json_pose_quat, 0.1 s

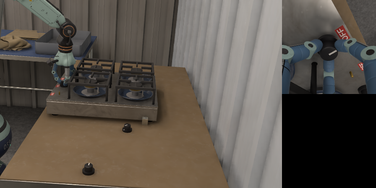R 247 183 107, -7 10 -99, -46 88 12, 22, tips 0 -20 147, 16 9 147, -17 9 146. Base. Camera 587 -1282 659, 1 93 -37, 100 2 7
{"arm": {"position": [0.247, 0.183, 0.107], "rotation": [0.021, 0.236, -0.970, -0.057], "gripper": 0.022, "thumb": [0.000, -0.020, 0.147], "index": [0.016, 0.009, 0.147], "middle": [-0.017, 0.009, 0.146]}, "base": [0.000, 0.000, 0.000]}

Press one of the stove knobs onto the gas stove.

{"arm": {"position": [0.247, 0.183, 0.102], "gripper": 0.007, "thumb": [0.000, -0.007, 0.141], "index": [0.002, -0.001, 0.140], "middle": [-0.004, 0.002, 0.140]}}
